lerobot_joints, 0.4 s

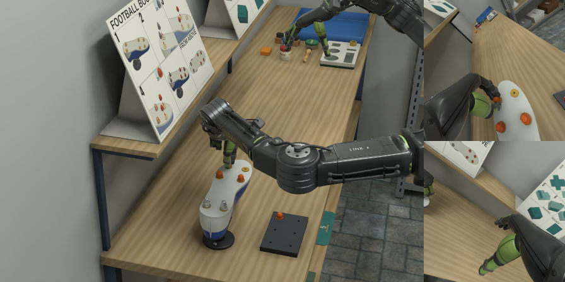R joints 102 52 -66 112 -103 99 -124, 468 -213 361, 0 0 -100, 100 0 0, 96, tips 15 -12 123, 21 106 124, 4 106 125, -13 107 122, -28 104 102. L joints 83 33 -83 68 109 -65 -47, 579 117 143, 0 1 -100, -23 97 1, 8, tips 16 -36 124, 24 -58 125, 6 -59 125, -10 -43 56, -22 -42 51. Torso joints 407. Base. Camera 21 1531 1074, 34 -80 -49, -92 -39 0
{"right_j1.pos": 102.2, "right_j2.pos": 52.0, "right_j3.pos": -66.4, "right_j4.pos": 112.1, "right_j5.pos": -102.7, "right_j6.pos": 98.8, "right_j7.pos": -124.0, "right_grip.pos": 100, "right_thumb_x.pos": 14.9, "right_thumb_y.pos": -12.0, "right_thumb_z.pos": 123.1, "right_index_x.pos": 21.1, "right_index_y.pos": 105.6, "right_index_z.pos": 124.2, "right_middle_x.pos": 3.9, "right_middle_y.pos": 106.3, "right_middle_z.pos": 125.3, "right_ring_x.pos": -12.5, "right_ring_y.pos": 106.7, "right_ring_z.pos": 121.6, "right_little_x.pos": -28.1, "right_little_y.pos": 104.4, "right_little_z.pos": 102.2, "left_j1.pos": 83.4, "left_j2.pos": 32.5, "left_j3.pos": -82.6, "left_j4.pos": 68.4, "left_j5.pos": 109.0, "left_j6.pos": -64.7, "left_j7.pos": -47.3, "left_grip.pos": 9, "left_thumb_x.pos": 15.8, "left_thumb_y.pos": -35.5, "left_thumb_z.pos": 124.1, "left_index_x.pos": 23.8, "left_index_y.pos": -58.4, "left_index_z.pos": 124.9, "left_middle_x.pos": 6.1, "left_middle_y.pos": -59.4, "left_middle_z.pos": 124.7, "left_ring_x.pos": -10.0, "left_ring_y.pos": -42.8, "left_ring_z.pos": 56.0, "left_little_x.pos": -21.9, "left_little_y.pos": -42.0, "left_little_z.pos": 51.1, "t1.pos": 407.3, "forward.pos": 0.0, "left.pos": 0.0, "turn_left.pos": 0.0}

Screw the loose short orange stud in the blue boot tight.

{"right_j1.pos": 102.2, "right_j2.pos": 52.1, "right_j3.pos": -66.4, "right_j4.pos": 112.2, "right_j5.pos": -102.7, "right_j6.pos": 98.8, "right_j7.pos": -123.9, "right_grip.pos": 100, "right_thumb_x.pos": 14.9, "right_thumb_y.pos": -12.0, "right_thumb_z.pos": 123.1, "right_index_x.pos": 21.1, "right_index_y.pos": 105.6, "right_index_z.pos": 124.3, "right_middle_x.pos": 3.9, "right_middle_y.pos": 106.3, "right_middle_z.pos": 125.3, "right_ring_x.pos": -12.6, "right_ring_y.pos": 106.7, "right_ring_z.pos": 121.6, "right_little_x.pos": -28.1, "right_little_y.pos": 104.3, "right_little_z.pos": 102.2, "left_j1.pos": 82.6, "left_j2.pos": 29.5, "left_j3.pos": -80.4, "left_j4.pos": 62.0, "left_j5.pos": 112.6, "left_j6.pos": -71.3, "left_j7.pos": -58.8, "left_grip.pos": 0, "left_thumb_x.pos": 14.7, "left_thumb_y.pos": -48.2, "left_thumb_z.pos": 120.1, "left_index_x.pos": 22.8, "left_index_y.pos": -52.9, "left_index_z.pos": 123.5, "left_middle_x.pos": 5.9, "left_middle_y.pos": -53.8, "left_middle_z.pos": 122.3, "left_ring_x.pos": -10.1, "left_ring_y.pos": -43.4, "left_ring_z.pos": 55.7, "left_little_x.pos": -21.6, "left_little_y.pos": -42.1, "left_little_z.pos": 50.8, "t1.pos": 407.3, "forward.pos": 0.0, "left.pos": 0.0, "turn_left.pos": 0.0}
